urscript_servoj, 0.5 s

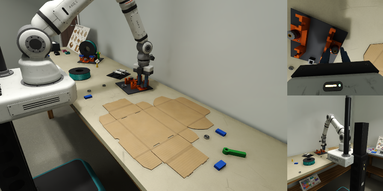R joints 7 45 108 0 27 -28, 569 -61 862, 0 0 -100, 35 -94 0, 34. Torso joints 571. Base. Camera -55 -822 1294, 57 68 -46, 78 -62 5
servoj([0.1210, 0.7871, 1.8810, 0.0038, 0.4721, -0.4825])
rq_move(177)
set_torso([0.571])
set_base([0.000, 0.000, 0.0000])

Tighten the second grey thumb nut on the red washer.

servoj([0.1214, 0.7884, 1.8797, 0.0045, 0.4725, -0.4843])
rq_move(255)
